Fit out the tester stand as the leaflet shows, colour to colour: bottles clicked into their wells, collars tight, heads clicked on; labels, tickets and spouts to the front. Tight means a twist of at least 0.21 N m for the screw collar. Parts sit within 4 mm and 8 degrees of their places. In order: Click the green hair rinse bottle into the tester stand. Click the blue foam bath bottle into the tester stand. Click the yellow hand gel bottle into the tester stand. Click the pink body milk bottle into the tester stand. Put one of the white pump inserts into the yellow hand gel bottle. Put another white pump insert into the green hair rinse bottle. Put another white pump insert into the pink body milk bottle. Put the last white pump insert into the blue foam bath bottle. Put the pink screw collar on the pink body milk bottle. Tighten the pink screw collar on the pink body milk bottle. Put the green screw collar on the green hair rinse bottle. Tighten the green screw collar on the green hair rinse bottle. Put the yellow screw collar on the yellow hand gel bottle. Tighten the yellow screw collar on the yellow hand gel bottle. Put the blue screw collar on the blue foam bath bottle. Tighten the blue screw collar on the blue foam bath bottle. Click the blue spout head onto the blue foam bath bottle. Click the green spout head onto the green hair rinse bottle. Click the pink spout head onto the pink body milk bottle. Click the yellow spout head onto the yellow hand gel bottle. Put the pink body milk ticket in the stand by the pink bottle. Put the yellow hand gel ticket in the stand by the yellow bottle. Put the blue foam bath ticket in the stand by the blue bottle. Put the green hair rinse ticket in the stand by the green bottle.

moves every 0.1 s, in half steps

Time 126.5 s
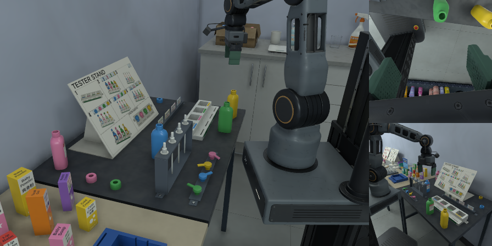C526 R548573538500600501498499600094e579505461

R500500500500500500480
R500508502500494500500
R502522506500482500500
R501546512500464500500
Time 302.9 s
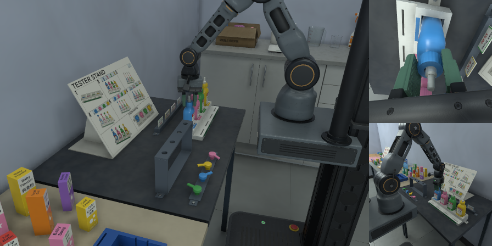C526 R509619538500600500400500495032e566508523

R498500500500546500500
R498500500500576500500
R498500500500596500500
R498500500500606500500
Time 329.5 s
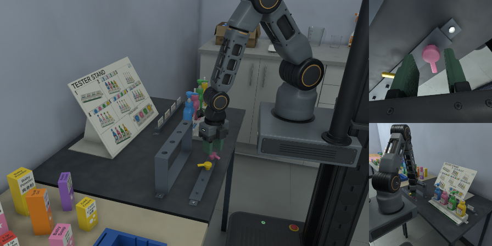C526 R530642487500600500579500561038e560514497

R500524502
R500530500
R500528500
R500518500
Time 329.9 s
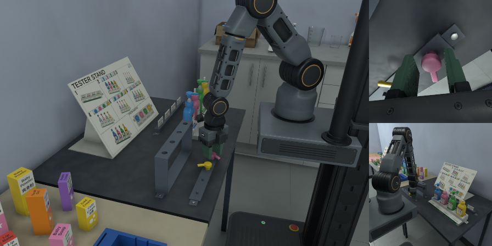C526 R530648487500600500579500561038e555517496

hold
hold
R500500500500500502479
hold
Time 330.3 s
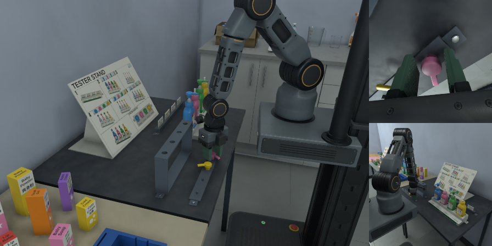C526 R530649487500600500579500561038e555518495

hold
hold
hold
hold
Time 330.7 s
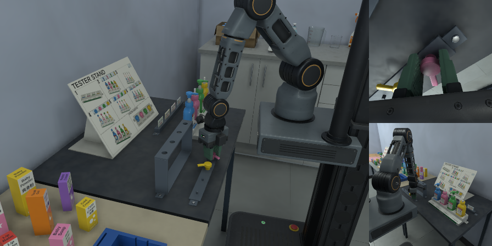C526 R530649487499600500579501561025e555518495

R500496500
R500482502
R500466504
R497454518500496500500
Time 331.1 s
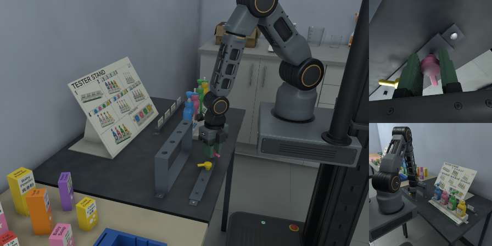C526 R530645487499600500579501561025e558515496

R492448534500490500500
R489438556500486498500
R486428571500482498500
R482422579500480500500
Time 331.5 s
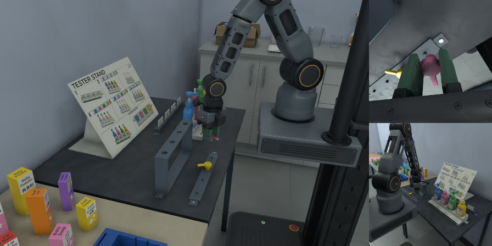C526 R528632498500600499573501568025e567507505

R482420581500480500500
R482418581502480500500
R482420581502480500500
R480422583502478500500
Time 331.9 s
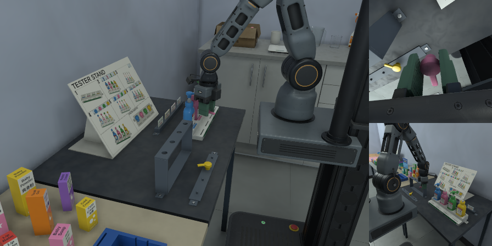C526 R525618512499600499564501577025e580501513

R480428587502478498500
R480440585502480498500
R480454585500480500500
R479476591500476500500
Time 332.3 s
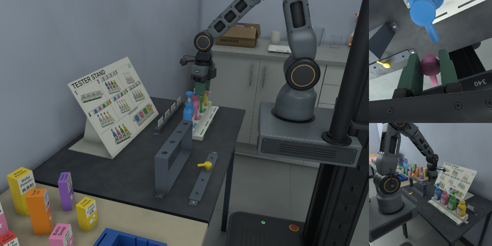C526 R521603532499600499550501586025e585499517

R479492601502474500500
R477506603502474500500
R479512595502478500500
R485514569502484500500
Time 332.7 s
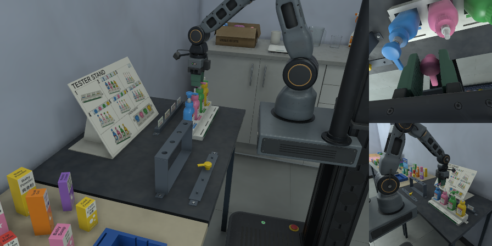C526 R517603552500600499534501594025e579502525

R490512542502490500500
R493508518502494500500
hold
hold
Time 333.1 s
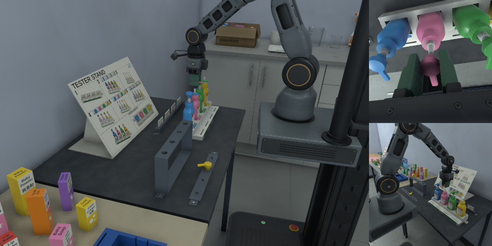C526 R515604558500600500529500596025e576504527

R500500500
hold
R500508500
R502516500
R502520500
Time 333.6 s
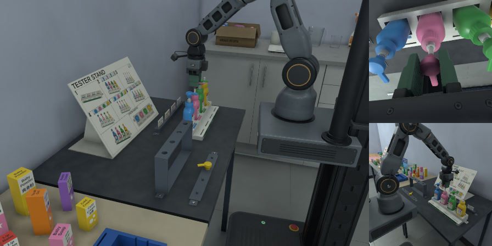C526 R515606558500600500529500596025e576504528

R500520500
R500520500
R500524500
R500526500
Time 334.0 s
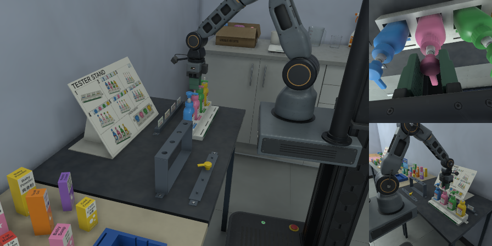C526 R516609558499600501529500596025e574505529

R500526500
hold
hold
R500508500
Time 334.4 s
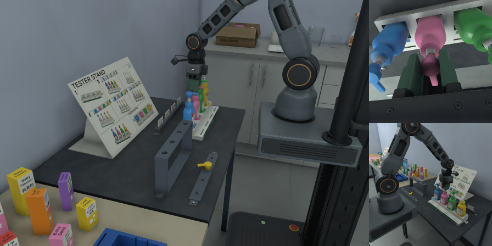C526 R515610558499600501529500596025e574505529

R500498500
R500496500
hold
R500496500
hold
R500500500
hold
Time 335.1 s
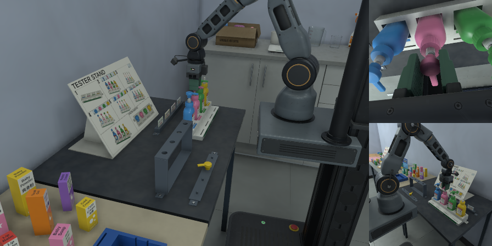C526 R515610558500600500529500596025e574505529

hold
hold
R500500500500500500517
hold
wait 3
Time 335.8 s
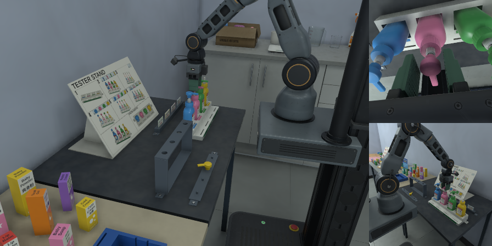C526 R515610558500600500529500596036e574505529

hold
R500498500
R500484500
R500466500500500500496
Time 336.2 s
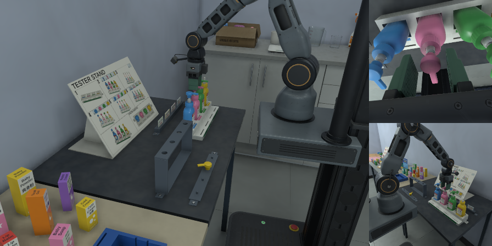C526 R515607558500600500529500596042e574505529

R502458498
R502460496
R507476480498498500500
R514492461498494500500
